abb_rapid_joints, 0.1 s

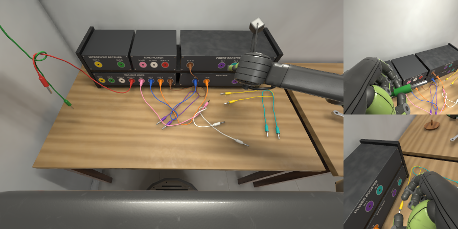R joints 79 52 -86 125 -148 100 -12, 523 -242 269, 71 23 -67, 17 -97 -17, 14, tips 17 27 106, 17 68 108, 6 44 74, -10 40 66, -22 39 59. L joints 133 72 -92 73 130 -89 21, 430 368 583, -11 -66 -74, -98 18 -1, 0, tips 19 -37 105, 18 -57 108, 7 -45 63, -10 -43 56, -22 -42 50. Torso joints 446. Base. Head 0 58. Camera 91 1 640, 52 0 -85, 0 -100 0
T_ROB_R: MoveAbsJ [79.4,52.5,-85.6,124.5,-147.6,100.0,-12.5], vmax, fine, tool0;
T_ROB_R: g_MoveTo 14.1;
T_ROB_R: Set_thumb [16.7,26.5,106.4];
T_ROB_R: Set_index [17.1,67.7,107.8];
T_ROB_R: Set_middle [6.0,43.6,74.5];
T_ROB_R: Set_ring [-9.9,40.1,65.8];
T_ROB_R: Set_little [-21.7,39.3,59.1];
T_ROB_L: MoveAbsJ [133.0,71.5,-91.9,73.3,129.8,-89.3,20.9], vmax, fine, tool0;
T_ROB_L: g_MoveTo 0.0;
T_ROB_L: Set_thumb [19.1,-36.6,105.1];
T_ROB_L: Set_index [18.5,-57.0,107.6];
T_ROB_L: Set_middle [6.5,-45.2,62.6];
T_ROB_L: Set_ring [-9.9,-43.0,55.7];
T_ROB_L: Set_little [-21.9,-42.0,50.4];
Set_torso [446.3];
Set_base [0.0,0.0,0.0];
Set_head [0.1,58.3];

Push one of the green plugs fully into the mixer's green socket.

T_ROB_R: g_MoveTo 14.3;
T_ROB_R: Set_index [17.0,67.5,107.7];
T_ROB_R: Set_middle [6.0,43.6,74.4];
T_ROB_R: Set_ring [-9.9,39.9,65.6];
T_ROB_R: Set_little [-21.5,39.5,58.3];
T_ROB_L: Set_thumb [22.6,-63.6,85.4];
T_ROB_L: Set_index [26.4,-27.0,80.2];
T_ROB_L: Set_middle [6.6,-45.2,62.7];
T_ROB_L: Set_ring [-10.6,-42.5,55.3];
T_ROB_L: Set_little [-21.7,-42.6,49.9];
Set_base [0.2,0.0,0.0];
